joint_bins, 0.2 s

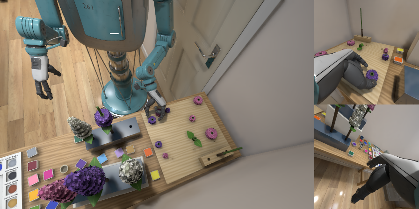R joints 14 3 -16 131 -5 -104 15, 416 -162 171, 0 0 -100, 100 0 0, 96, tips 15 -12 123, 21 106 124, 4 106 125. L joints -3 14 -16 109 -31 -69 114, 462 281 47, 62 -17 -77, -26 -96 0, 31, tips 15 -15 124, 15 -78 125, 6 -43 74. Torso joints 406. Base. Camera 751 249 761, -45 6 -89, -7 99 10

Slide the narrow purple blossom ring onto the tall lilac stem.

128 128 128 128 128 128 128 255 128 128 128 128 128 128 128 128 128 131 125 127 117 125 135 132 76 128 125 128 128 131 128 128 128 128 128 128 128 128
